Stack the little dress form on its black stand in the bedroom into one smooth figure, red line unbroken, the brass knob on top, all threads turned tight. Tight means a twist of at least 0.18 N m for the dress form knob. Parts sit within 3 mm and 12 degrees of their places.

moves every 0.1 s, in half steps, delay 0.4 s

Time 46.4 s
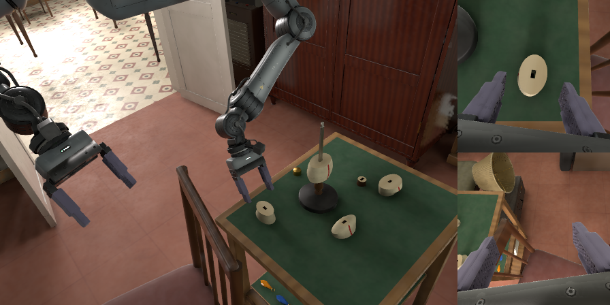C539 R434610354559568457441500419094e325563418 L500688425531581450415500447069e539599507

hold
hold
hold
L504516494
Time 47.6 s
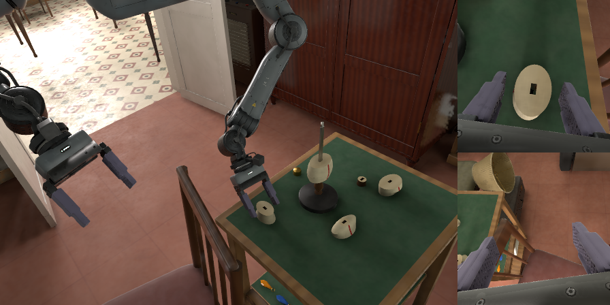C539 R434610354559568457441500419094e325563418 L504701419537572441415500447069e529602500

L499500498500500500467
hold
hold
hold
hold
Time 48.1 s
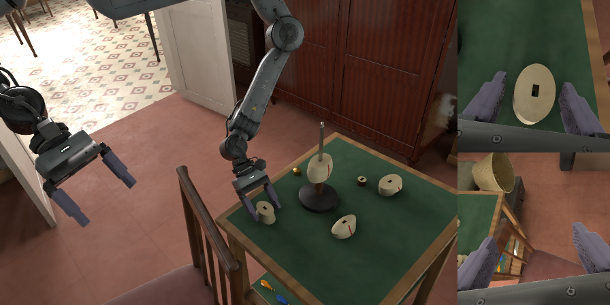C539 R434610354559568457441500419094e325563418 L504702419537572441415500447069e528602500

hold
hold
hold
hold
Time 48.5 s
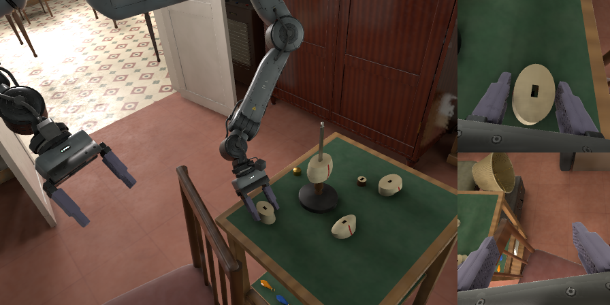C539 R434610354559568457441500419094e325563418 L504702419537572441415500447048e528602500

hold
L500482500
L501462502500502500500
L506446504500510500500
L510436509500522500500
L521430520500530500500
L531428531500534500500
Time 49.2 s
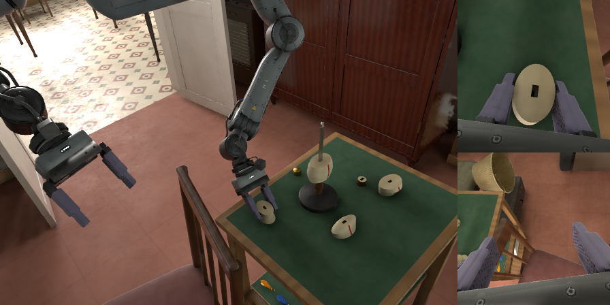C539 R434610354559568457441500419094e325563418 L503699419536572441415500448048e532601500

L536430537500538500500
L539434540498538501500
L540436542498538501500
L541438544500536500500
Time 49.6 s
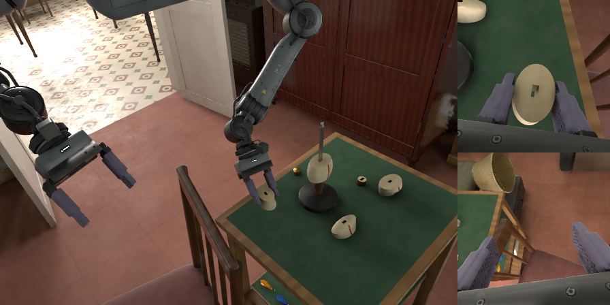C539 R434610354559568457441500419094e325563418 L507684422525572436407500464048e549589506

L543440543500536500500
L546440542500538500500
L548440541501538502500
L551440538501538502500
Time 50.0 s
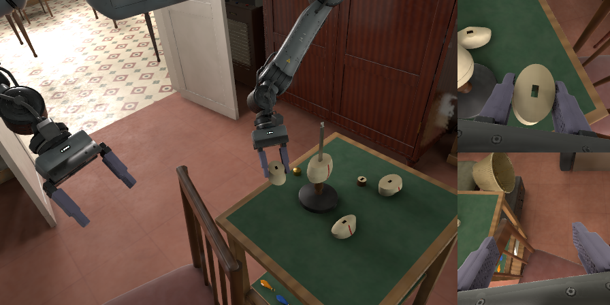C539 R434610354559568457441500419094e325563418 L517668433504572430400500495048e566572519

L554440533500538500500
L558440527500536500500
L561440519502536499500
L565442511502538499500
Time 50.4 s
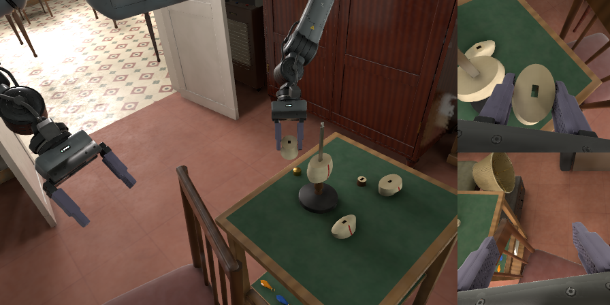C539 R434610354559568457441500419094e325563418 L527654442483572432403500524048e574554535

L568444504500538500500
L567446495500536500500
L560452489500532500500
L549460487500526500500
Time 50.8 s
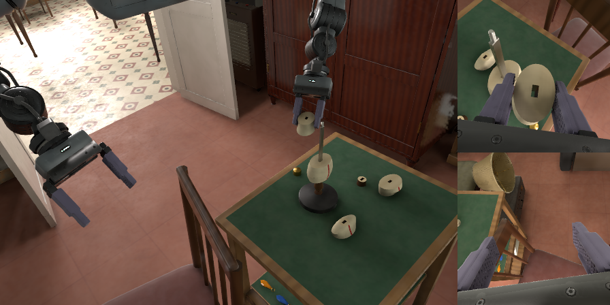C539 R434610354559568457441500419094e325563418 L538642447467572439412500547048e575542547

L531472486502520499500
L516482485502514499500
L505492492
L501498497
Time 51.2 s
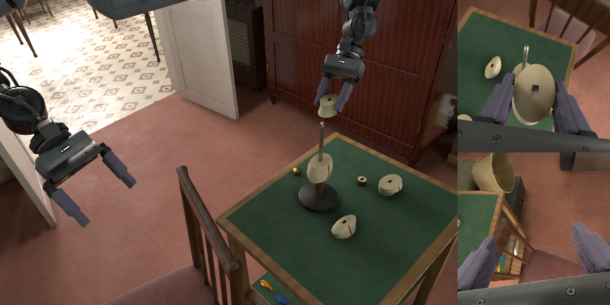C539 R434610354559568457441500419094e325563418 L552631446452572449427500568048e576538545

hold
hold
L486500486
L469500471e503498475
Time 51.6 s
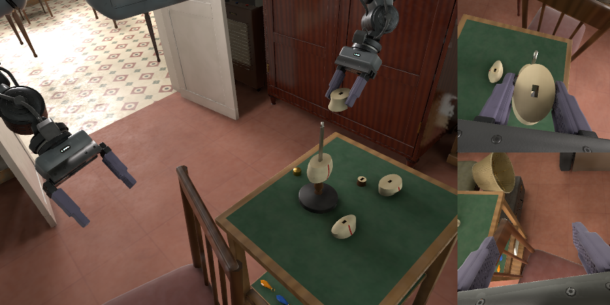C539 R434610354559568457441500419094e325563418 L555627444448572454433500574048e576537541

L457502461e502498467
L455500455
L458504463
L467506470
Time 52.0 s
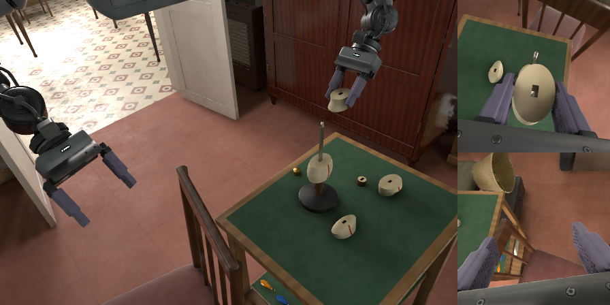C539 R434610354559568457441500419094e325563418 L553627442449572454433500574048e576537539

L480508482
L492510490
L497512497
L500514500
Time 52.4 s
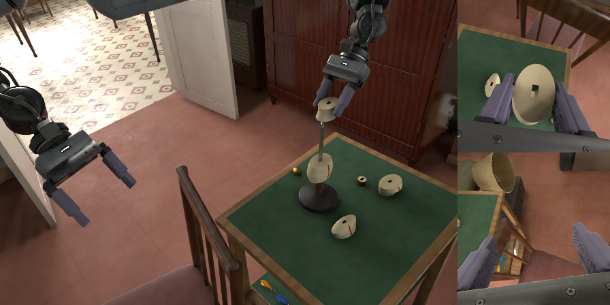C539 R434610354559568456441500419094e325563418 L544628433448572454433500574048e577539531

L500518500
L500520500
L500522500
L500522500
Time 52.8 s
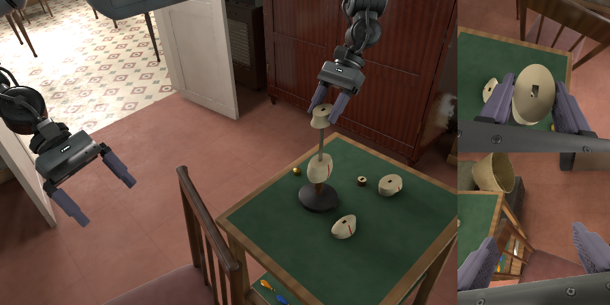C539 R434610354559568457441500419094e325563418 L542631431449572454433500574048e577540529

L500514500
hold
L502500499
hold
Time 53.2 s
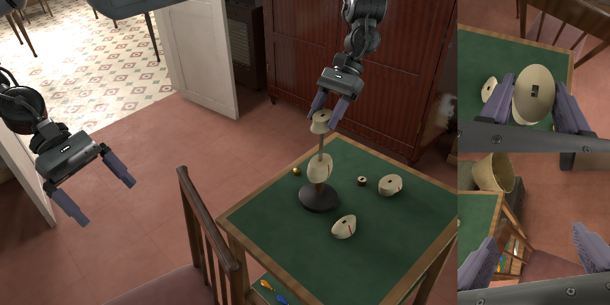C539 R434610354559568457441500419094e325563418 L542636431448572454433500574048e576542527

L500502500
L500518500
L500536500
L500558500
L500574500
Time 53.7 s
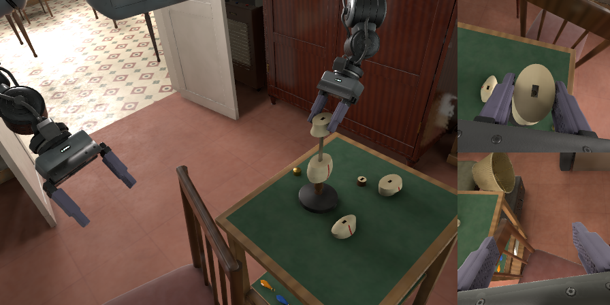C539 R434610354559568457441500419094e325563418 L542636431449572454433500574048e576542527

L500580500
L500578500
L501558502e490528474
L500536500
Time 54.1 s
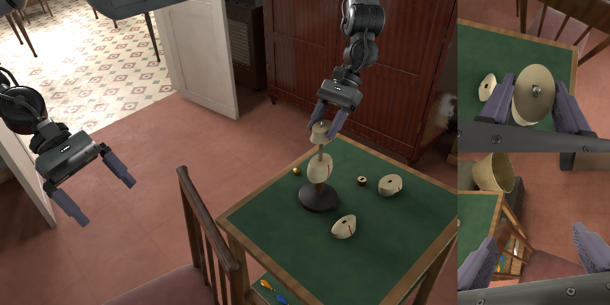C539 R434610354559568457441500419094e325563418 L542649431448572454433500574048e575548522

L502518499
L501510502
L500504500
hold
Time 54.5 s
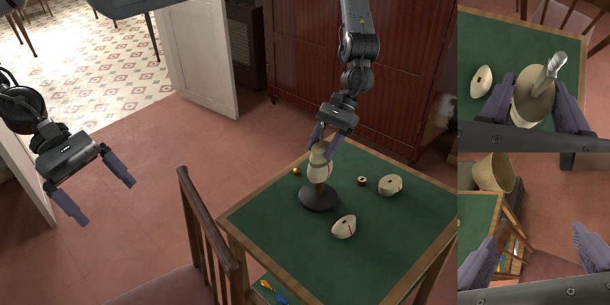C539 R434610354559568457441500419094e325563418 L542662431448572454433500574048e573555517

hold
L500502500500500500521
hold
hold
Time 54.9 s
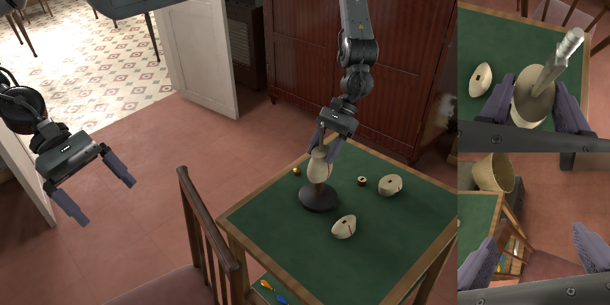C539 R434610354559568457441500419094e325563418 L542663431449572453433500574048e572556517

hold
hold
hold
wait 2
L511498511
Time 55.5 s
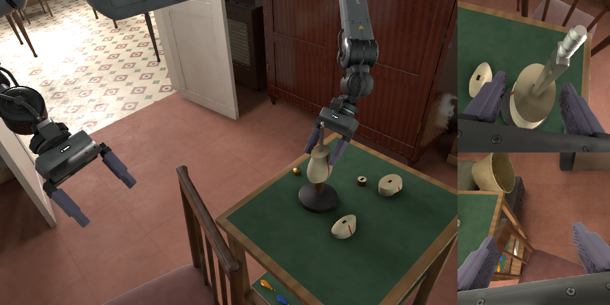C539 R434610354559568457441500419094e325563418 L542663431449572453433500574069e572556517

L525498525
L542496535502502499500
L554494539503502497508
L570488535506504493500
L583482530507506491500
L588474517508508488500
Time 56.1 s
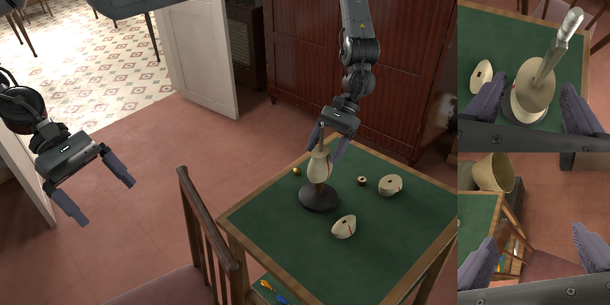C539 R434610354559568457441500419094e325563418 L545663435449572454433500574069e573554520

L588470506511508489500
L586468494511508489500
L586468490508508488500
L587468487508508488500
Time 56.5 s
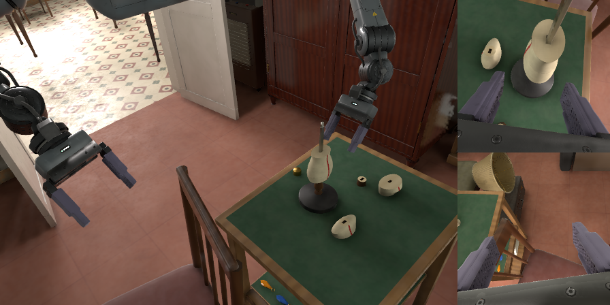C539 R434610354559568457441500419094e325563418 L562660442451577459436500577077e575549522

L587470486508508488500
L577478483508506488500
L563488484507506491500
L540500487504504494500
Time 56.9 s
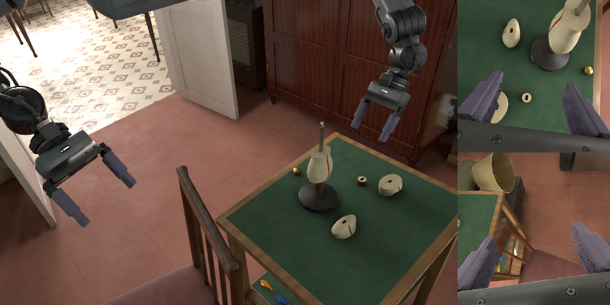C539 R434610354559568456441500419094e325563418 L581652441456584467440500580077e574544512

L519510488502502495500
L506510493
hold
hold
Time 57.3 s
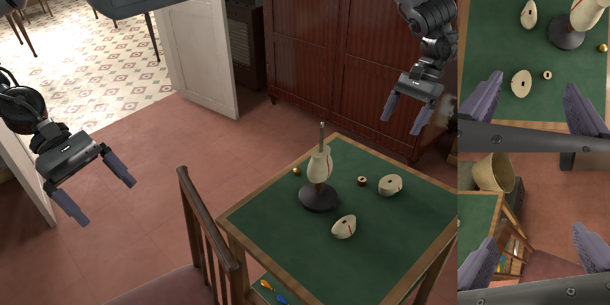C539 R434610354559568456441500419094e325563418 L598648437461588474445500583077e570545500

hold
R500504500 L500504500
R500512500e500514500 L500512500e499510498
R500524500e500526500 L498524501e500522500
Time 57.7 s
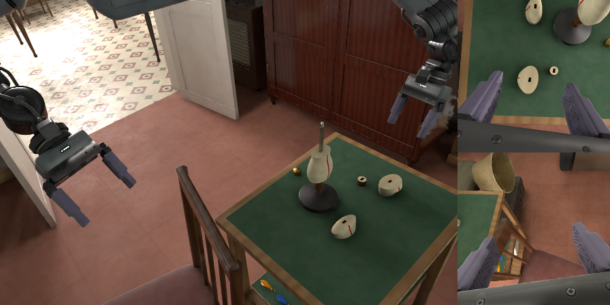C539 R434610354559568457441500419094e325563418 L599650437462589475445500584077e569546498

R498536501e500534500 L498536501e499534498
R500544500e499538503 L500546500e496542495
R500540500e500536500 L500540500e499538496
R500534500e499534498 L500534500e499534498
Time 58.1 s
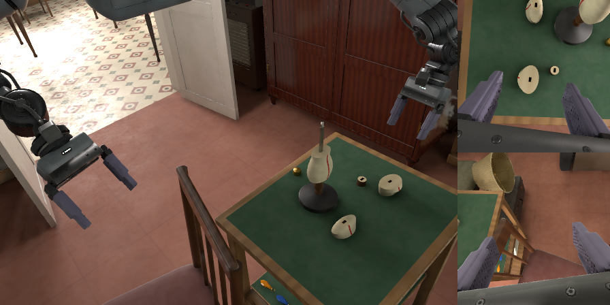C539 R434614354559568457441500419094e326566418 L599654437462589475445500584077e569549498

R500532500e499532498 L502532499e500532500
R500532500e499534498 L500532500e500532500
R500532500e499534498 L500532500e500532500
R500532500e500534500 L500534500e500534500
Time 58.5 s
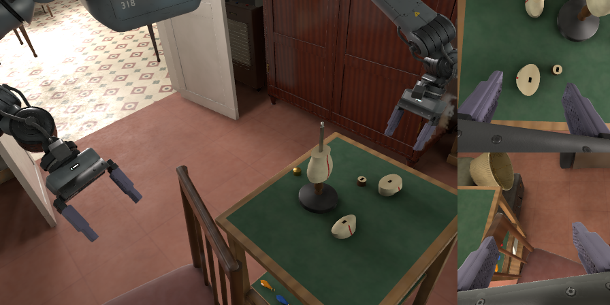C539 R434622354559568457441500419094e326574418 L599661437462589475445500584077e569557497

R500534500e500534500 L500534500e499534498
R501534502e500534500 L500534500e499534498
R500534500e499534498 L500534500e500532500
R500532500e499534498 L500532500e502532499
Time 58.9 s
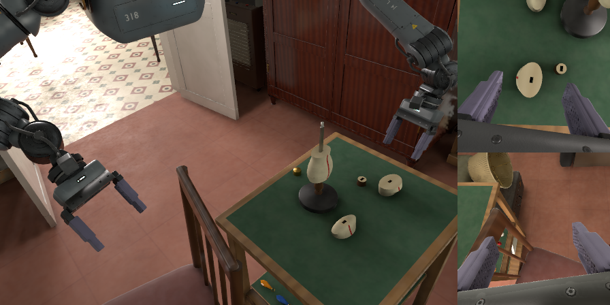C539 R434629354559568457441500419094e326581418 L599669437462589475445500584077e569565497

R500534500e499534498 L500532500e500534500
R500534500e500534500 L500534500e500536500
R500534500e500534500 L501536502e500534500
R500530500e499532498 L501532502e500530500
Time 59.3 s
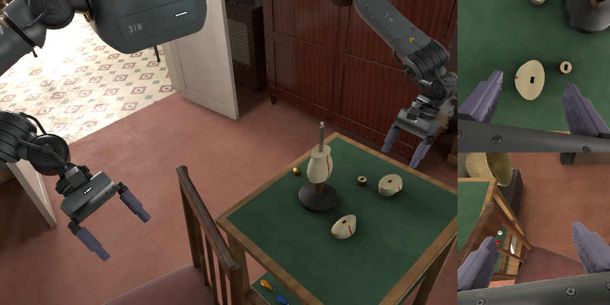C539 R434637354559568457441500419094e326589418 L599677436462589475445500584077e569572497

R500532500e499532498 L500530500e500530500
R500532500e500534500 L500530500e500532500
R500526500e499532498 L500526500e502526499
R500514500e499522496 L500516500e503516503
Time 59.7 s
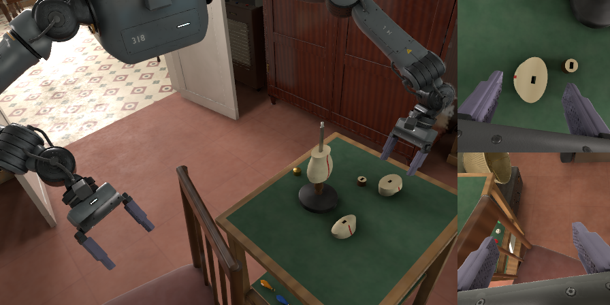C539 R434644354559568457441500419094e326597418 L599684437462589475445500584077e569580498

Re499510496 Le505506502
hold
hold
hold
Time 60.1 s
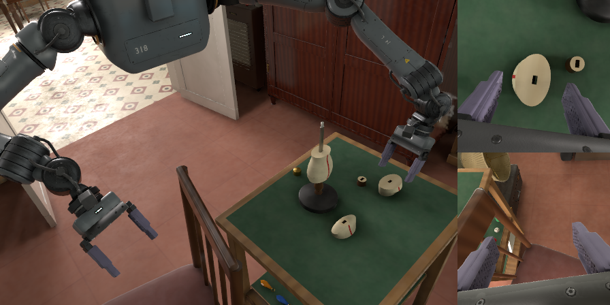C539 R434650354559568457441500419094e325603418 L599690437462589475445500584077e569586498

hold
L497516497
L493532494
L488542492
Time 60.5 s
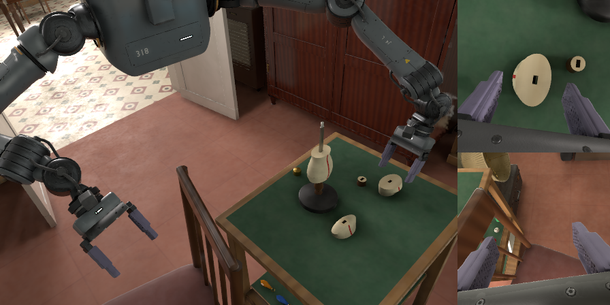C539 R434649354559568457441500419094e325603418 L599690437462589475445500584077e570586498

L487546490
L491538493
L494526496
L499514498
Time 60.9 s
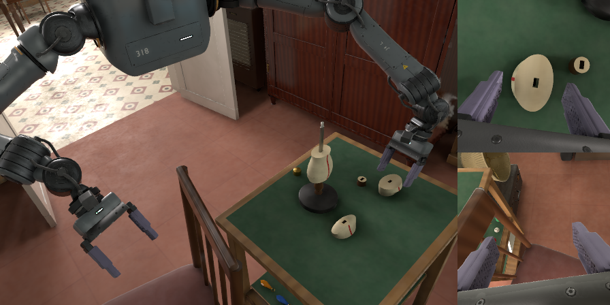C539 R434649354559568457441500419094e325603418 L597697435462589475445500584077e567591496

hold
hold
L500500500500500500467
hold
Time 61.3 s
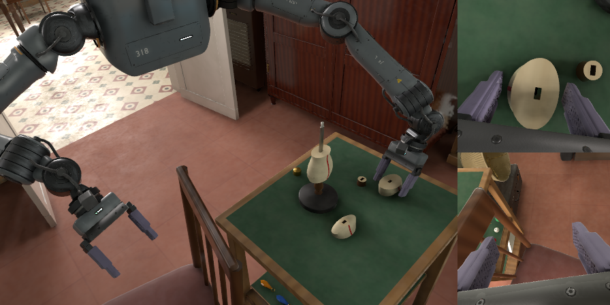C539 R434649354559568457441500419094e325603418 L596702434462589475445500584077e565596493

hold
hold
hold
hold
hold
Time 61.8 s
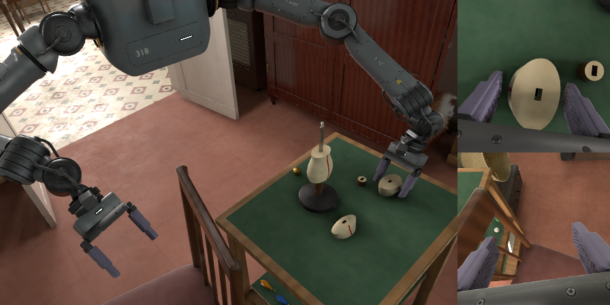C539 R434649354559568457441500419094e325603418 L596702434462589475445500584068e564596493

hold
L500484500
L500464500
L498444501
L491434504502498499500
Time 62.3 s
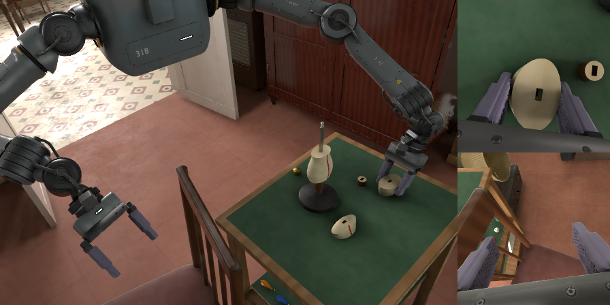C539 R434650354559568457441500419094e325603418 L596702434462589475445500584056e564596493

L477424507502496499500
L465416509501494502500
L458414512501494502500
L453416512501494502500e518454568
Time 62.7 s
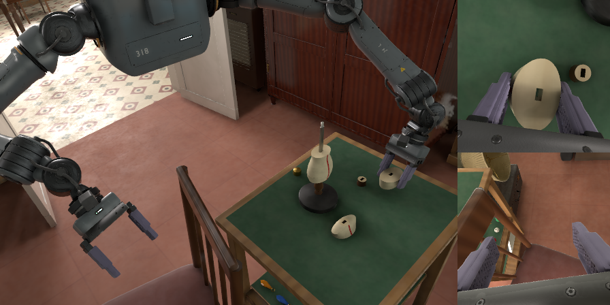C539 R434649354559568457441500419094e325603418 L594688435463589475444500583056e570585499

L452418510e514466563
L451418511501496502500
L449418511500494500500
L449420511500494500500
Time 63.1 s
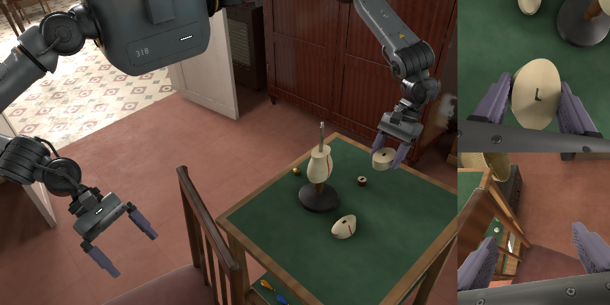C539 R434649354559568457441500419094e325603418 L586672437464589473440500580056e575570514

L449422511501496502500
L449422511501496502500
L446422510501494502500
L445424508501494502500
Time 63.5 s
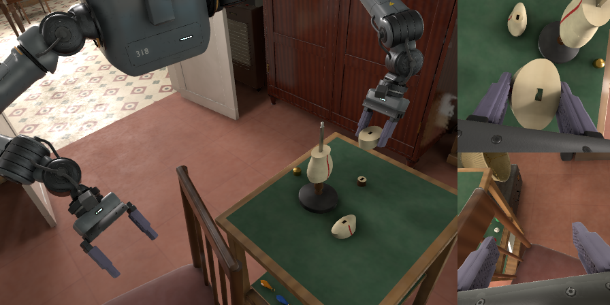C539 R434649354559568457441500419094e325603418 L575654440466589471437501578056e577564527

L451434506500496500500
L458444503500498500500
L470462499501498502500e498484505
L479478495501498502500
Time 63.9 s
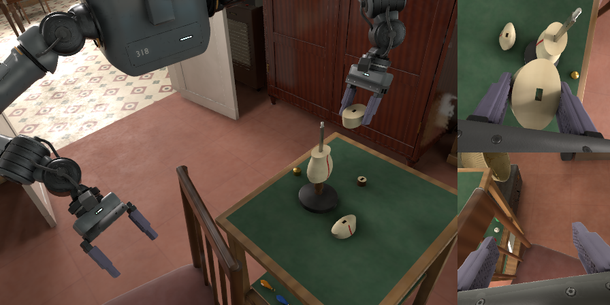C539 R434650354559568457441500419094e325603418 L561634442466589470434500575056e576560536

L488490496
hold
hold
hold
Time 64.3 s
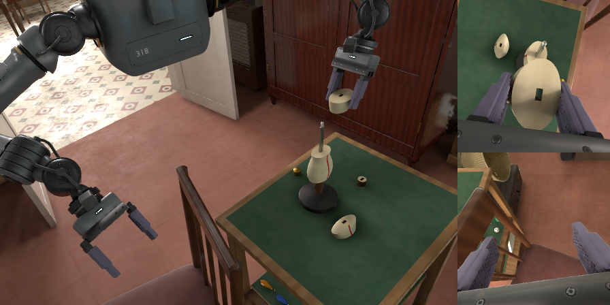C539 R434649354559568457441500419094e325603418 L555627442467589470432500574056e575557538

L487500488
L473500474
L463498465
L459500462
L464504467
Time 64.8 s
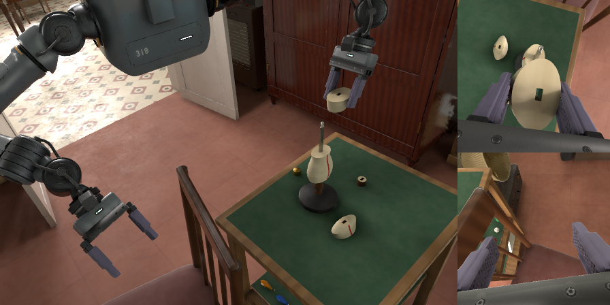C539 R434650354559568457441500419094e325603418 L554627441466589470432500574056e575557537

L473506474
L483508483
L492508490
L497512497
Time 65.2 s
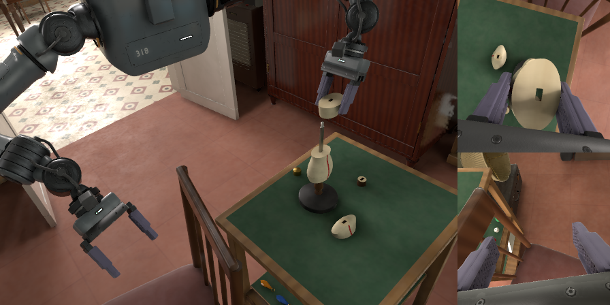C539 R434650354559568456441500419094e325603418 L545627433467589470433500574056e575555528

L500516500
L501518502
L500518500
L500522500
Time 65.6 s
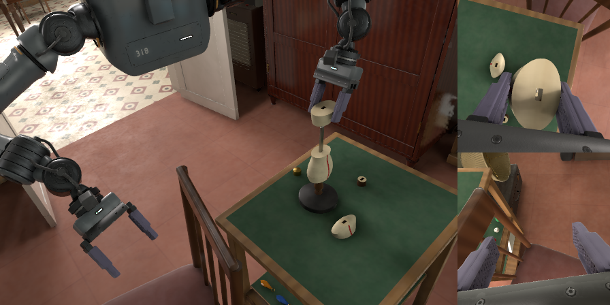C539 R434649354559568457441500419094e325603418 L543629431467589470432500574056e575556526

L500524500e501504497
L500514500e500498500
L500504500
hold
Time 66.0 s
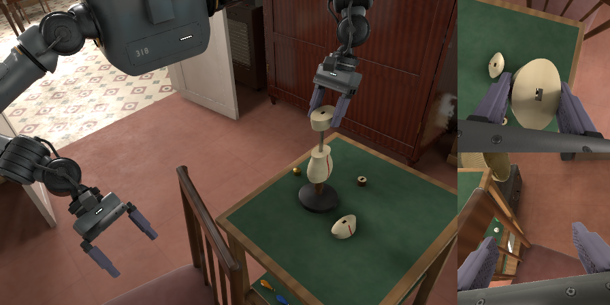C539 R434650354559568457441500419094e325603418 L543633431466589470432500574056e576557525

hold
L500518500
L500538500
L500562500
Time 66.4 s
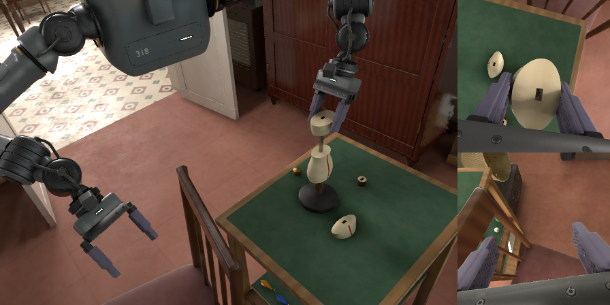C539 R434650354559568457441500419094e325603418 L543636431467589470432500574056e576557525

L500574500
L499560498
L500536500
L500520500
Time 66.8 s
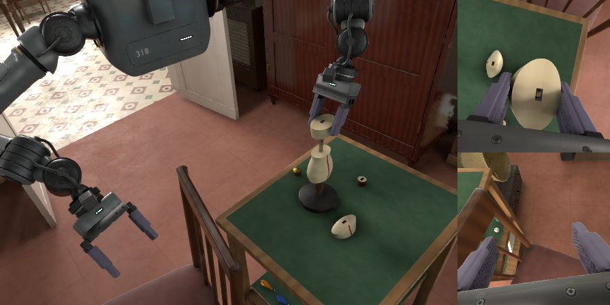C539 R434650354559568457441500419094e325603418 L543644431466589470433500574056e576560523

L500510500
L500504500
hold
hold
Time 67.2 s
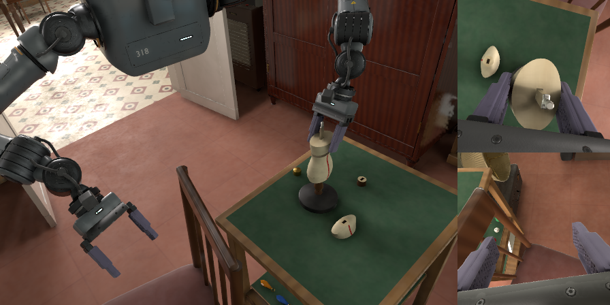C539 R434650354559568457441500419094e325603418 L543653431466589470433500574056e576564522

L500502500500500500520
hold
hold
hold
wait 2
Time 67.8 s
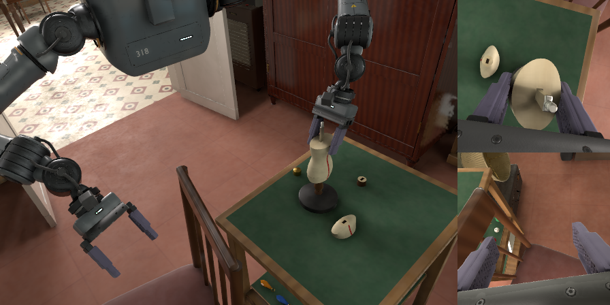C539 R434650354559568457441500419094e325603418 L543654431466589469433500574056e576565522

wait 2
L513498512
L527496526
L541496540
L553496548500500500518e500498549
